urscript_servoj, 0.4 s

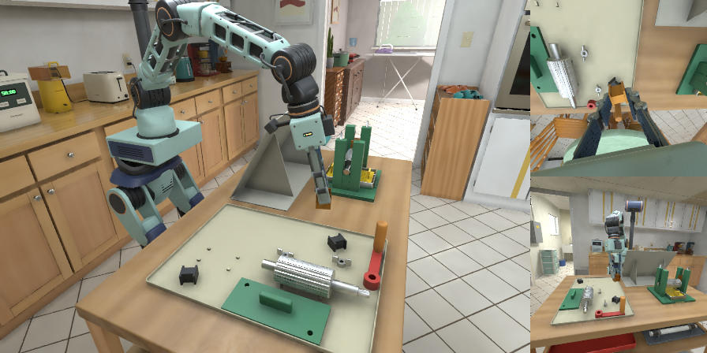R joints 27 49 12 62 -1 57 -35, 689 -204 150, 24 7 -97, -27 96 0, 32. Torso joints 383. Base. Camera 824 -807 487, -38 81 -44, 91 41 -3
servoj([0.4690, 0.8499, 0.2106, 1.0885, -0.0157, 1.0035, -0.6072])
rq_move(195)
set_torso([0.383])
set_base([0.000, 0.000, 0.0000])

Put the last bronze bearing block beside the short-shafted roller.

servoj([0.2893, 0.7094, 0.1627, 1.1762, -0.0307, 1.0224, -0.3258])
rq_move(212)
